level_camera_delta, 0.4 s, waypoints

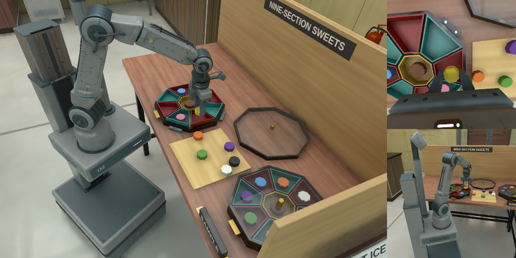R 45 716 868, 1 100 1, 41 0 -91, 39. Base. Camera 790, 2 69 72, 100 -3 0

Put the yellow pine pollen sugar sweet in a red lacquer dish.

R501504503500501501499 B500500499
